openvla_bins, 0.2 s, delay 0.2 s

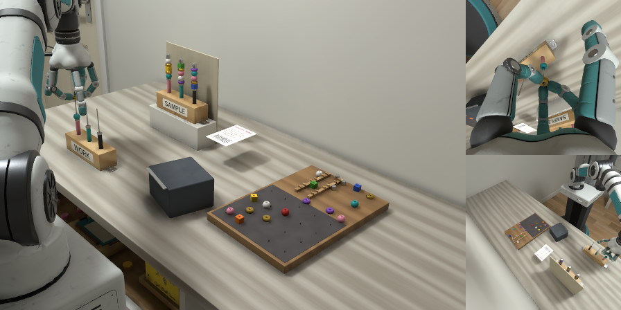R -411 -148 1293, -3 89 46, 71 -30 63, 12, tips 0 -14 132, 89 -29 145, 9 12 133, -8 11 133, -89 -29 145. Base. Camera 622, 3 -89 -46

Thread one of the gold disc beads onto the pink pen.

128 134 131 128 128 128 0 128 128 128 128 128 128 128 128 128 128 128 128 128 128 128 128 128 128
